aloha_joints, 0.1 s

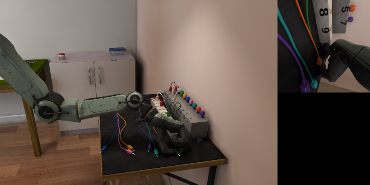R joints 11 27 72 -37 -51 -16, 756 -269 6, 1 -74 -67, 100 -2 3, 10, tips 22 36 129, 24 77 131, 8 52 90, -13 48 79. Torso joints 538. Base. Camera 443 -872 529, 24 90 -38, 97 -25 0
[0.197, 0.471, 1.257, -0.650, -0.895, -0.275, 0.09, 0.022, 0.036, 0.129, 0.024, 0.077, 0.131, 0.008, 0.052, 0.090, -0.013, 0.048, 0.079, 0.538, 0.000, 0.000, 0.000]

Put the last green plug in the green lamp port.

[0.186, 0.464, 1.262, -0.659, -0.898, -0.263, 0.09, 0.022, 0.036, 0.129, 0.023, 0.077, 0.131, 0.008, 0.053, 0.089, -0.013, 0.048, 0.080, 0.538, 0.000, 0.000, 0.000]
